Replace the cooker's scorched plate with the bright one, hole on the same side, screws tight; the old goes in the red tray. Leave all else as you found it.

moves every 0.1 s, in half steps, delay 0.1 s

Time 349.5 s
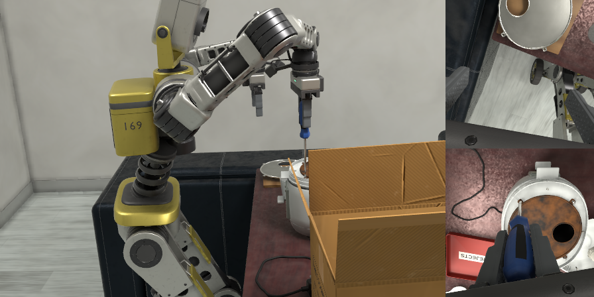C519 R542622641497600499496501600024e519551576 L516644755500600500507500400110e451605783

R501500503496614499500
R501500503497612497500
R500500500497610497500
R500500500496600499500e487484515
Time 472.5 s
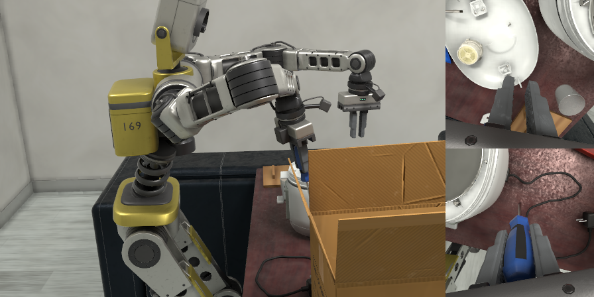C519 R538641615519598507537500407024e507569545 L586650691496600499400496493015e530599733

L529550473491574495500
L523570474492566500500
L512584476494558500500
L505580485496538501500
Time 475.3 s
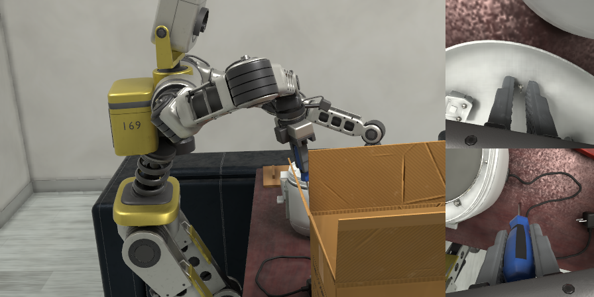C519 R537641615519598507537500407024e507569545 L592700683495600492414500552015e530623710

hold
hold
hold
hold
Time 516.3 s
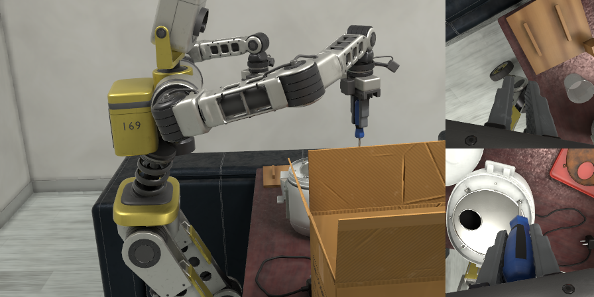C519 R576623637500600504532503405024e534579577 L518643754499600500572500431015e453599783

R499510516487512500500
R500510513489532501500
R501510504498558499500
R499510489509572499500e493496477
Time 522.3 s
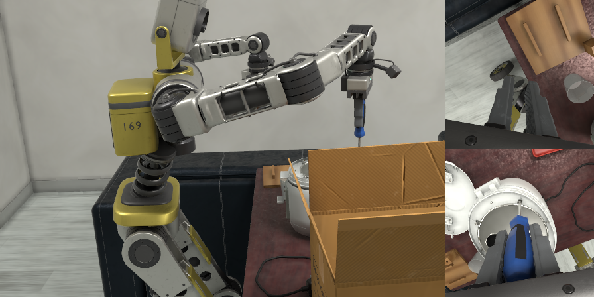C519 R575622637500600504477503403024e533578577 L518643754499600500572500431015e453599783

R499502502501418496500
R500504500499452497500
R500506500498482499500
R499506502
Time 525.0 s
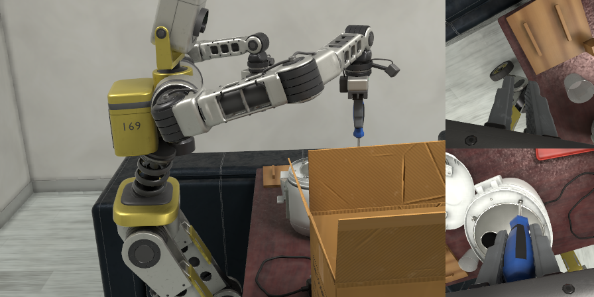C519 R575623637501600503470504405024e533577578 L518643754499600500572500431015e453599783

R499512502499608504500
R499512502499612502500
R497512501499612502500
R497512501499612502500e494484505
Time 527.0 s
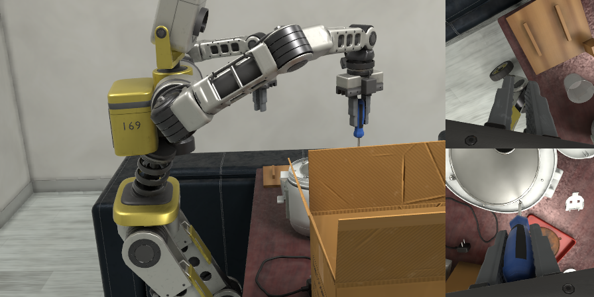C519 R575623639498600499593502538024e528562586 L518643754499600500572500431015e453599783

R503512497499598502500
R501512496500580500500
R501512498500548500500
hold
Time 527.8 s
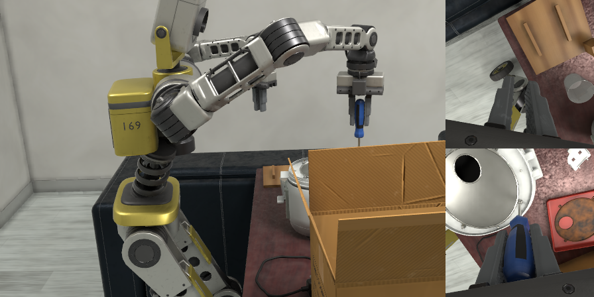C519 R576623638498600501596502473024e527559587 L518643754499600500572500431015e453599783

R500498500502450501500
R500498500502424501500
R498500499503404499500
R498500499503392497500
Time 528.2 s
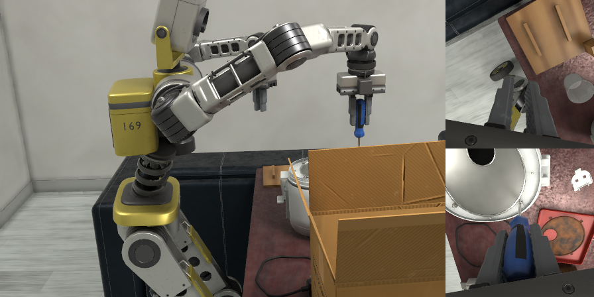C519 R576623638498600501596502526024e528562585 L518643754499600500572500431015e453599783

R499500497503388497500
R501500498503386499500e505514491
R499500497503386499500
R498498499503388497500
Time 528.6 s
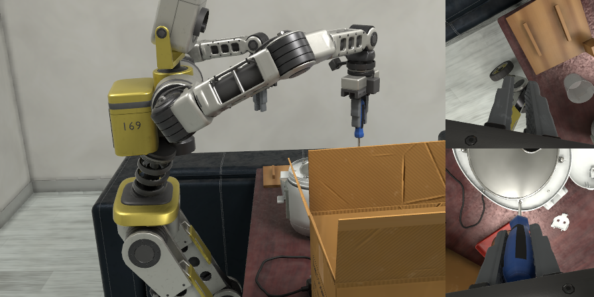C519 R575623638498600502544499590024e529565582 L518643754499600500572500431015e453599783

R499500497503388497500
R501500498503386497500
R501500498503386497500
R499500497501386496500
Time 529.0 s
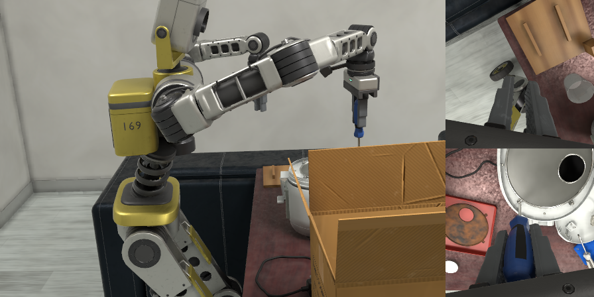C519 R575623637499600503473497596024e530568580 L518643754499600500572500431015e453599783

R501500498501386496500e504512495
R501500498501388496500
R501500498501388496500
R501502498501386496500
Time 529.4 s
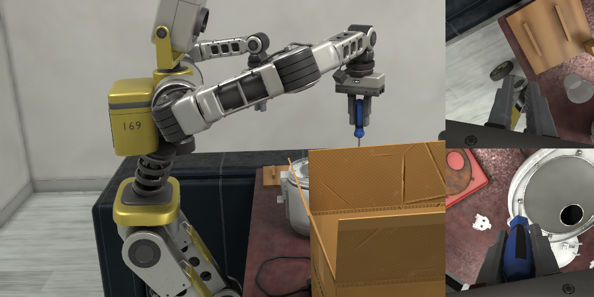C519 R575623637500600503406499534024e532573578 L518643754499600500572500431015e453599783

R500500500501386496500
R500500500501386496500
R500500500501386496500e503508499
R500500500501386496500
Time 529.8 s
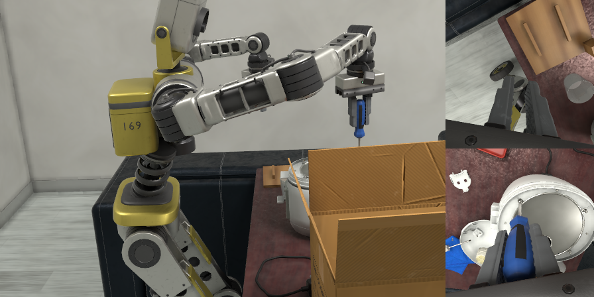C519 R575623637500600503408501462024e533575577 L518643754499600500572500431015e453599783

R500498500501388496500
R500500500499388496500
R502500501499386496500
R499500502499388496500
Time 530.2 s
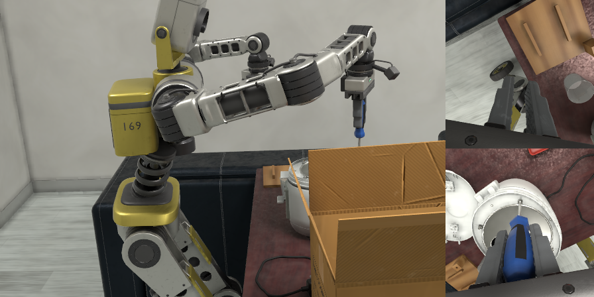C519 R575623637500600504467503406024e533578577 L518643754499600500572500431015e453599783

R499500502501400496500
R499502502501418498500e500502500
R500504500499452497500
R500504500
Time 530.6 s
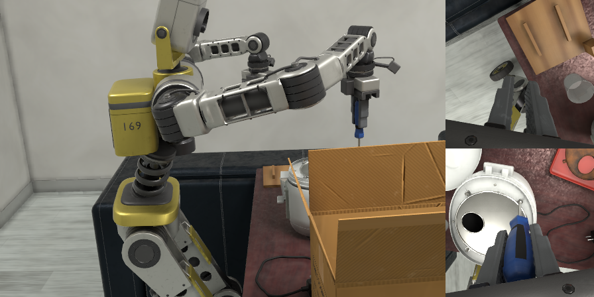C519 R575623637500600504535503406024e534580577 L518643754499600500572500431015e453599783

R500508500500496500500
R500512500
hold
hold
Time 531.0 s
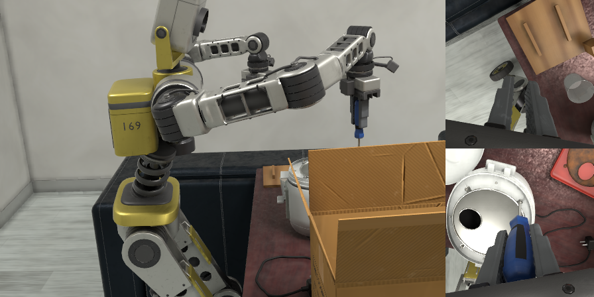C519 R575623637500600504537503407024e534580577 L518643754499600500572500431015e453599783

hold
R503512499499532502500
R502512501499556504500
R501512509493544502500
R499512516485520500500
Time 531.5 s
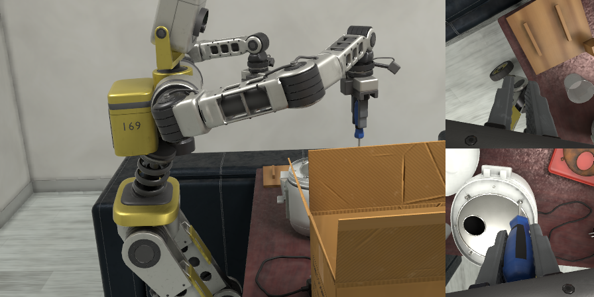C519 R575623637500600504518503402024e534579577 L518643754499600500572500431015e453599783

R500512513489514501500
R499512502497524501500
R499512489508548500500
R498512485513568498500
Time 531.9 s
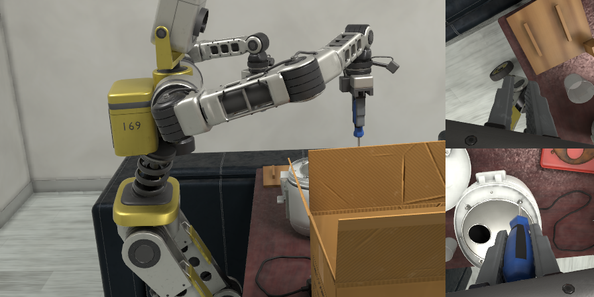C519 R575623639500600497502497400024e535578582 L518643754499600500572500431015e453599783

R497512489509588499500
R499512497502604501500
R497512501499612502500e497486503
R497512501499612502500e495484503
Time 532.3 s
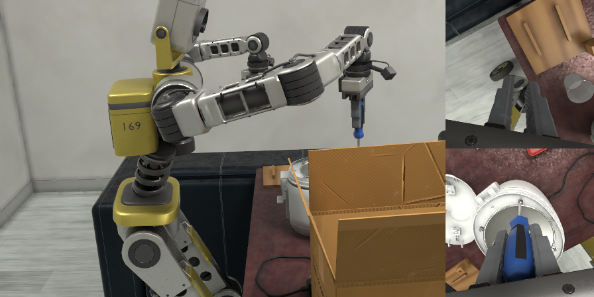C519 R575623637502600502437503423024e533576577 L518643754499600500572500431015e453599783

R497512501501612503500e497488503
R499512502501612503500
R499512504499612502500
R499512504499612502500
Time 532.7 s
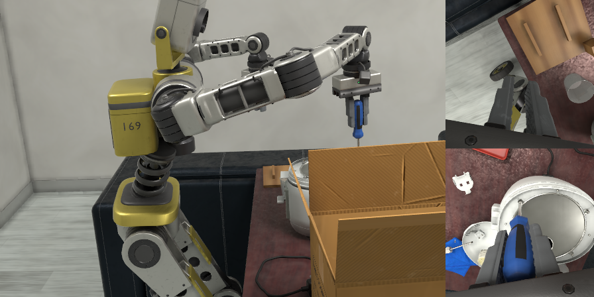C519 R574623638503600501400503492024e532573579 L518643754499600500572500431015e453599783

R499512504500612500500
R499512502502612501500
R501512503502612501500e497486510
R503512503501612503500e498486514
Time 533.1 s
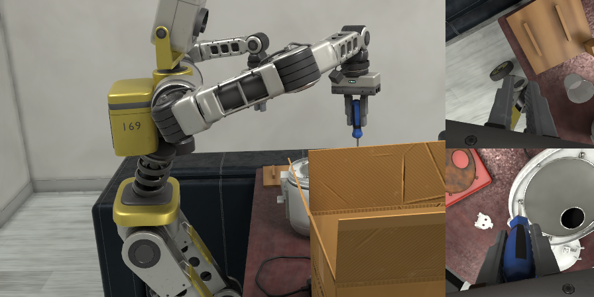C519 R574623638503600499426503567024e531570580 L518643754499600500572500431015e453599783

R503512503499612502500e498488514
R503512503500612500500e499490510
R503512503500612500500e497490510
R504512501500612500500e497490510
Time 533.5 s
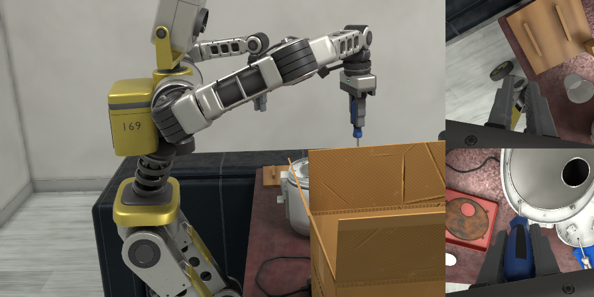C519 R575623639501600498487502599024e531568583 L518643754499600500572500431015e453599783

R504512501500612500500e496490507
R504512499502612501500e496490505
R504514499502612501500e496490505
R504514499500612500500e496488507
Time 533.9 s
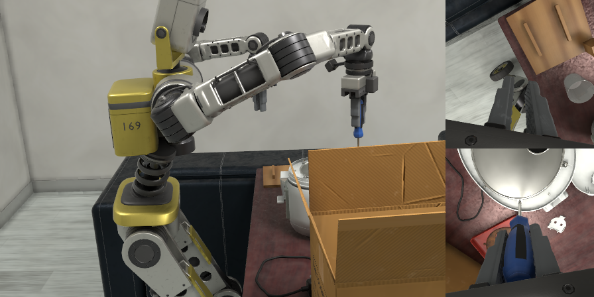C519 R575623639499600498562502578024e530565584 L518643754499600500572500431015e453599783

R503514499500612500500
R503514497500610500500
R503514497500598500500
R503512499499580502500
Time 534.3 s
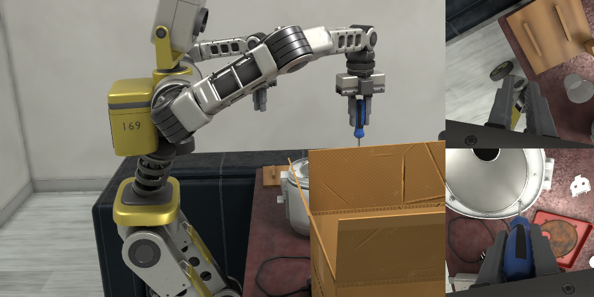C519 R576623639498600500600502509024e528562586 L518643754499600500572500431015e453599783

R503512499499550502500
R501512498500520500500
hold
hold
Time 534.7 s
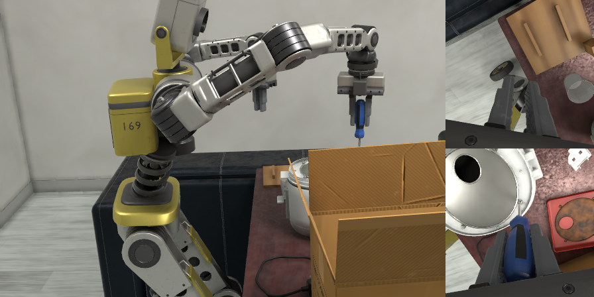C519 R576623638498600501596502472024e528560586 L518643754499600500572500431015e453599783

R500506500500492500500
R500500500500476500500
R500498500500450500500
R500498500502424501500
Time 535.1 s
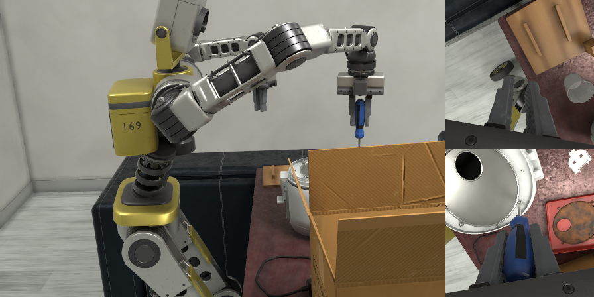C519 R576623638498600501599502485024e528561585 L518643754499600500572500431015e453599783

R498498499503404499500
R499500497503392497500
R499500497503388499500
R499500497503386499500e506514494
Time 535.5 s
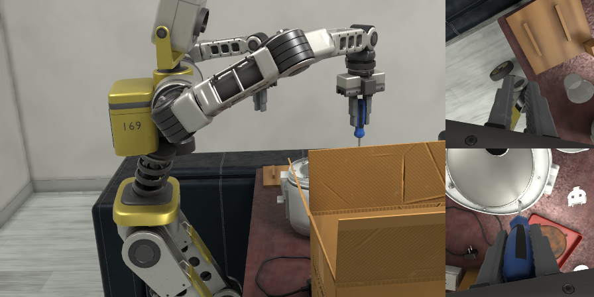C519 R576623638498600501589501546024e529564583 L518643754499600500572500431015e453599783

R500500500503386499500
R498500499503386497500
R499500497503388497500
R499500496503388497500
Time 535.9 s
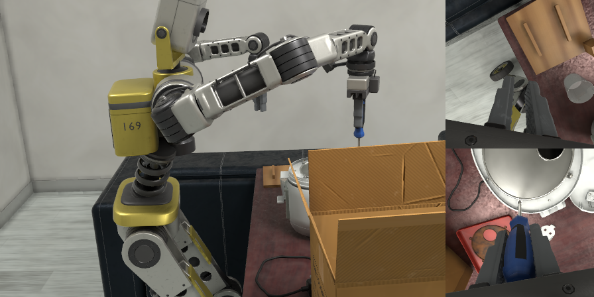C519 R575623638498600502514499599024e531569580 L518643754499600500572500431015e453599783

R501500498503386497500
R500502500503386497500
R501500498501386496500e504510495
R501500498501386496500
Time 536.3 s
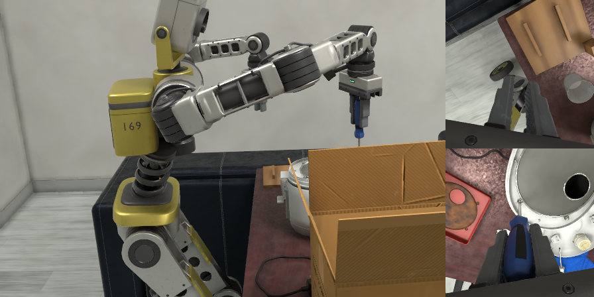C519 R575623637499600503444497583024e532572579 L518643754499600500572500431015e453599783

R501500498501386496500
R499502497501388498500
R500500500501388496500
R500498500501386496500
